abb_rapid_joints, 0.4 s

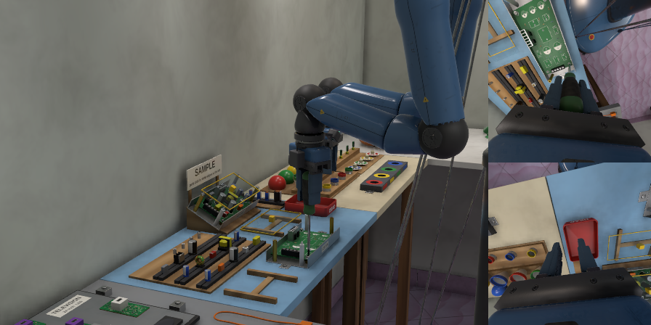R joints 2 -2 100 0 -98 -8, 422 -230 124, 0 0 -100, -10 100 0, 32. L joints -10 -22 125 0 -103 74, 294 177 164, 0 -1 -100, -90 44 0, 31. Torso joints 840. Base. Camera -392 1637 650, 49 -84 -24, -86 -50 -1
T_ROB_R: MoveAbsJ [2.3,-2.2,100.2,-0.1,-97.9,-7.9], vmax, fine, tool0;
T_ROB_R: g_MoveTo 32.4;
T_ROB_L: MoveAbsJ [-9.8,-21.8,124.5,0.4,-102.8,74.0], vmax, fine, tool0;
T_ROB_L: g_MoveTo 30.5;
Set_torso [840.2];
Set_base [0.0,0.0,0.0];

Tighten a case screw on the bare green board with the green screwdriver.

T_ROB_R: MoveAbsJ [2.3,-2.1,100.1,-0.1,-98.0,-7.8], vmax, fine, tool0;
T_ROB_L: MoveAbsJ [-9.3,-21.7,124.0,0.4,-102.4,22.2], vmax, fine, tool0;
T_ROB_L: g_MoveTo 0.0;
Set_base [0.0,0.1,0.0];
